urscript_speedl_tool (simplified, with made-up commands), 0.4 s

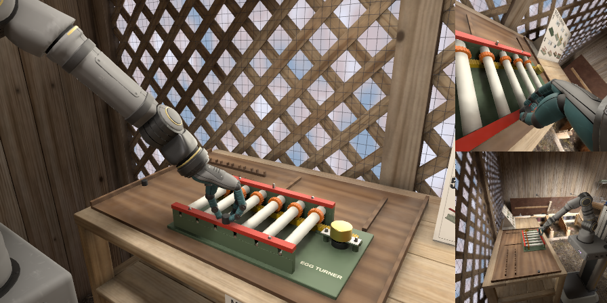R -18 349 608, 1 100 2, 99 -1 -13, 14, tips 13 26 104, 18 52 106, 3 53 105. Base. Camera 1300, -1 34 94, 100 4 0

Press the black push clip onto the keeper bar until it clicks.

speedl(in_tool([-0.001, 0.001, -0.003, 0.00, 0.00, 0.00]), a=5)
rq_move(222)
set_thumb([0.000, 0.000, 0.000])
set_index([0.000, 0.000, 0.000])
set_middle([0.000, 0.000, 0.000])
set_base([0.000, 0.000, 0.000])
